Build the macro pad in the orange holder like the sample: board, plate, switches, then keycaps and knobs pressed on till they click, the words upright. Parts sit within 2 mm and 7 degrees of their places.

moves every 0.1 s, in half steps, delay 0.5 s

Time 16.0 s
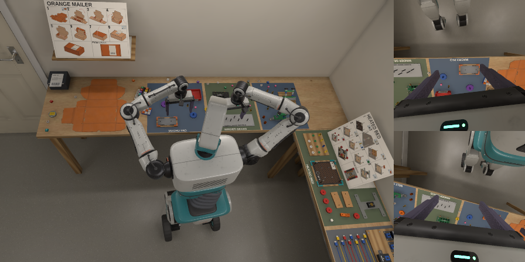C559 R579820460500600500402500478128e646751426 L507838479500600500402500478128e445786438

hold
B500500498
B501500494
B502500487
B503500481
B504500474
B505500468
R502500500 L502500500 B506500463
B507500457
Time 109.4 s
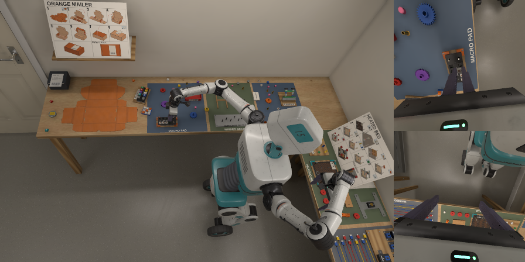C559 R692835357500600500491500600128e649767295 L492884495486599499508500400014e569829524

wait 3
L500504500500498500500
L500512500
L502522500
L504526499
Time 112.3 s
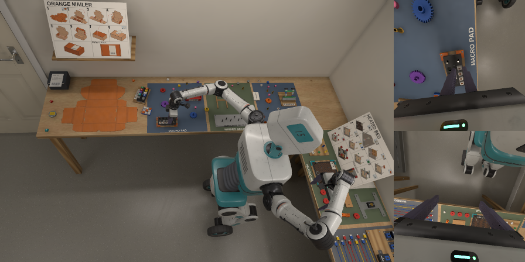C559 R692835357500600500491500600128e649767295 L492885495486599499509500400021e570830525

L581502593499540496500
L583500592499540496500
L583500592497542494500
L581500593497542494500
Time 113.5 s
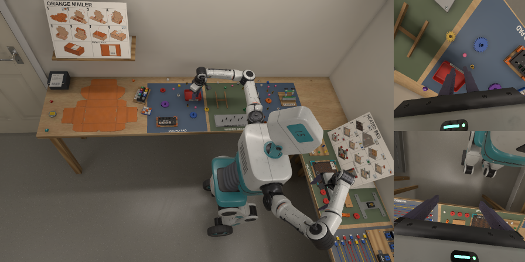C559 R692835357500600500491500600128e649767295 L539882548495600504433500426025e617821542

L582502590498542498500
L580502589500540498500
L573502584500538498500
L560514568498530498500
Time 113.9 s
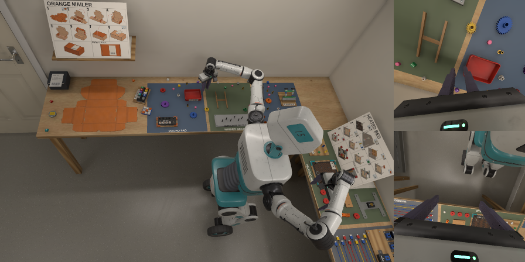C559 R692835357500600500491500600128e649767295 L557882569498600503413500450025e629818542

L541536547500520498500
L521542527502512500500
L508536511
L503522504500502500500
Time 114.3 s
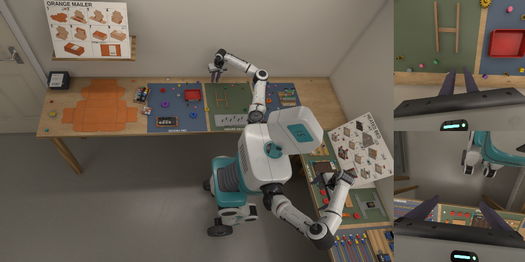C559 R692835357500600500491500600128e649767295 L574882588500600501402500480025e633817541

L500510500
hold
hold
hold
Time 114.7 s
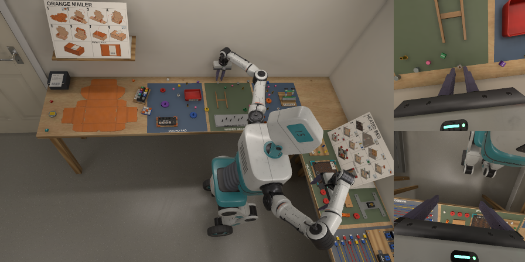C559 R692835357500600500491500600128e649767295 L581890595500600500400500490025e633818541

hold
hold
hold
L500500500502496500500
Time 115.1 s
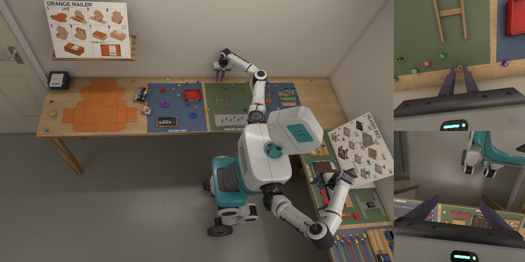C559 R692835357500600500491500600128e649767295 L580891595500600500400500490025e633819541

L500500500504488499500
L500502500506472501500
L498502498511458502500
L498504498513448506500
L497504496513444506500
L497506496509454504500
L498510498505468505500
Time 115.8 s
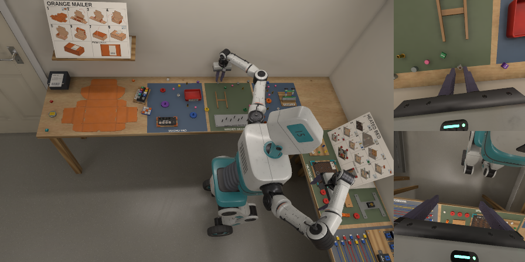C559 R692835357500600500491500600128e649767295 L580892595500600503402501480025e634818541

L498520500503484504500
L500528498
L500524498
L500514500500500500500
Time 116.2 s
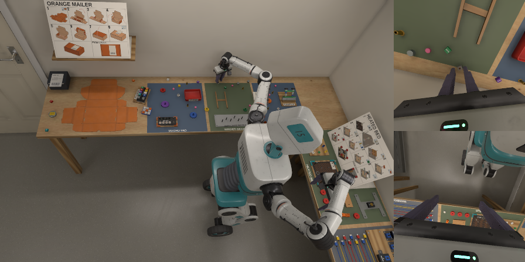C559 R692835357500600500491500600128e649767295 L580893594494599511417501444025e641818539

L500506500
hold
hold
L500500500
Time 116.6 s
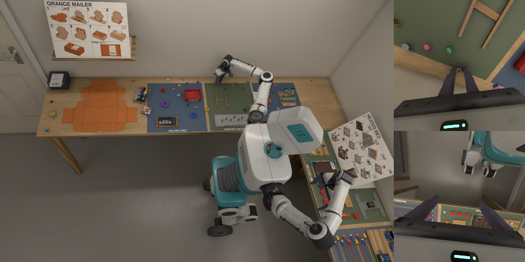C559 R692835357500600500491500600128e649767295 L580897594492599511421500438025e642819539

L500496500
hold
L500498500500500500475
hold
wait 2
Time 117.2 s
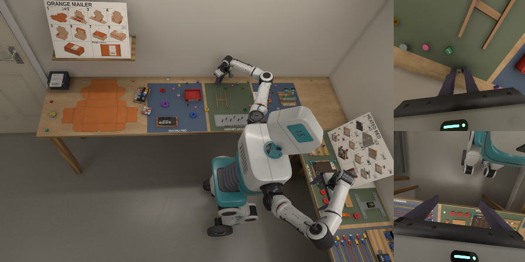C559 R692835357500600500491500600128e649767295 L580898594492599511421500438025e642819539

hold
hold
L500496500
L500486500
L502476498
